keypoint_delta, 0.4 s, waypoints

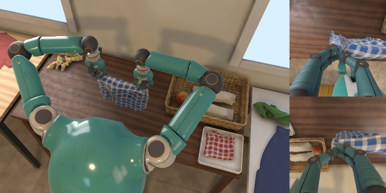R 10 983 763, 3 99 11, -96 0 26, 0, tips 0 -7 145, 12 3 145, -12 5 147. L -217 970 823, 3 99 11, 96 1 -28, 0, tips 0 9 146, 12 -4 147, -12 -5 147. Base. Camera 2050, 1 81 58, 100 -2 0

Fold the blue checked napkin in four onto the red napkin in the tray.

R488501473499502493499502493t500504498i500498499m500495498 L488501470500500498500501498t500492497i500505498m500505498 B500500500
